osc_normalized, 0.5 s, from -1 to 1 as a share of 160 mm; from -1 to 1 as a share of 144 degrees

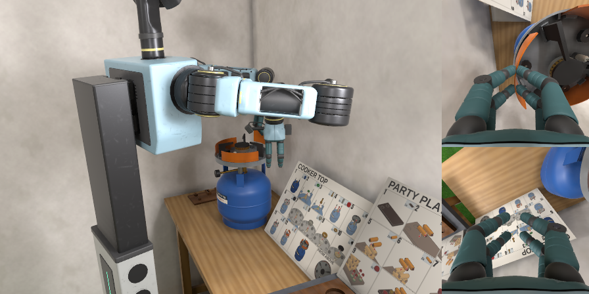R 383 -119 1041, 3 5 -100, 65 76 6, 15, tips 19 -16 131, 19 15 131, -19 15 131, -19 -15 131. L 554 113 1053, 0 0 -100, -97 26 0, 0, tips 18 7 130, 19 -5 131, -19 -5 130, -19 7 131. Base. Camera -391 -957 1466, 53 79 -31, 82 -57 -5

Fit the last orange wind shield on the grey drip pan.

[0.000, 0.000, 0.000, 0.000, 0.000, 0.000, 0.73, 0.000, 0.000, 0.000, 0.000, 0.000, 0.000, 0.000, 0.000, 0.000, 0.000, 0.000, 0.000, -0.017, 0.016, -0.103, -0.010, -0.004, 0.004, 1.00, 0.000, 0.000, 0.000, 0.000, 0.001, -0.008, 0.000, 0.000, 0.000, 0.000, 0.000, 0.000, 0.000, 0.000, 0.000]
